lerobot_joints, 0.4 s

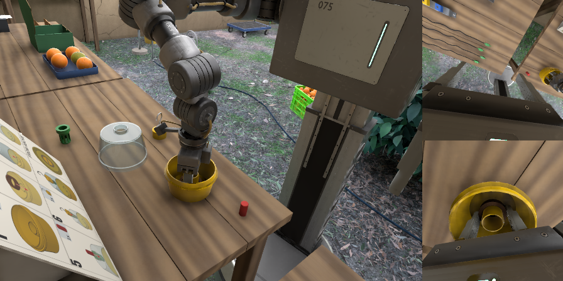R joints 92 19 -117 107 -64 -6 -127, 463 -149 840, 0 0 -100, -83 -56 0, 56. L joints 134 26 -130 88 -75 39 143, 561 295 1160, 0 0 -100, 0 -100 0, 110. Torso joints 745. Base. Camera 864 226 1340, -65 -52 -56, -67 74 9
{"right_j1.pos": 91.8, "right_j2.pos": 19.1, "right_j3.pos": -116.8, "right_j4.pos": 107.2, "right_j5.pos": -64.3, "right_j6.pos": -5.7, "right_j7.pos": -127.4, "right_grip.pos": 51, "left_j1.pos": 133.7, "left_j2.pos": 26.3, "left_j3.pos": -130.0, "left_j4.pos": 87.9, "left_j5.pos": -74.5, "left_j6.pos": 38.9, "left_j7.pos": 143.1, "left_grip.pos": 100, "t1.pos": 745.3, "forward.pos": 0.0, "left.pos": 0.0, "turn_left.pos": 0.0}

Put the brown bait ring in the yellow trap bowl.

{"right_j1.pos": 92.0, "right_j2.pos": 19.1, "right_j3.pos": -116.7, "right_j4.pos": 107.3, "right_j5.pos": -64.4, "right_j6.pos": -5.6, "right_j7.pos": -127.3, "right_grip.pos": 62, "left_j1.pos": 133.7, "left_j2.pos": 26.3, "left_j3.pos": -130.0, "left_j4.pos": 87.9, "left_j5.pos": -74.5, "left_j6.pos": 38.9, "left_j7.pos": 143.1, "left_grip.pos": 100, "t1.pos": 745.3, "forward.pos": 0.0, "left.pos": 0.0, "turn_left.pos": 0.0}
